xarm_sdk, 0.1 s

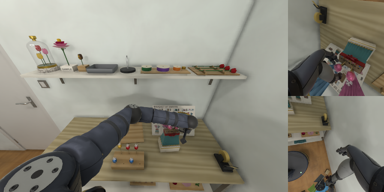R 331 -380 443, -41 11 -91, 88 -24 -42, 96, tips 15 -12 123, 21 106 124, 4 106 125, -13 107 122, -28 104 102. L 663 116 277, 36 72 -60, -42 70 58, 38, tips 15 -21 124, 24 -73 125, 6 -73 125, -10 -41 66, -21 -39 59. Base. Head 34 32. Camera 125 51 845, 70 48 -52, 56 -83 0
right.set_servo_cartesian([331.4, -379.9, 443.1, -155.1, 0.2, 74.9])
right.set_gripper_position(850)
right.move_thumb(14.9, -12.1, 123.1)
right.move_index(21.1, 105.7, 124.2)
right.move_middle(3.9, 106.3, 125.3)
right.move_ring(-12.5, 106.7, 121.6)
right.move_little(-28.2, 104.4, 102.2)
left.set_servo_cartesian([663.0, 115.9, 276.7, 135.7, 33.6, -177.4])
left.set_gripper_position(333)
left.move_thumb(15.0, -20.5, 124.5)
left.move_index(23.9, -73.5, 125.2)
left.move_middle(6.0, -72.8, 125.4)
left.move_ring(-9.8, -41.0, 65.8)
left.move_little(-21.2, -39.1, 58.9)
base.move(0.0, 0.0, 0.0)
head.move(34.2, 31.6)

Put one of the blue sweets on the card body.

right.set_servo_cartesian([331.2, -380.1, 443.1, -155.1, 0.1, 74.9])
right.move_thumb(14.9, -12.0, 123.1)
left.set_servo_cartesian([646.1, 101.8, 287.6, 135.9, 34.2, -176.8])
left.set_gripper_position(336)
left.move_thumb(15.2, -20.5, 124.6)
left.move_index(23.9, -73.6, 125.2)
left.move_middle(6.0, -72.4, 125.5)
left.move_ring(-9.8, -40.2, 65.7)
left.move_little(-20.7, -39.2, 59.3)
head.move(34.0, 31.6)
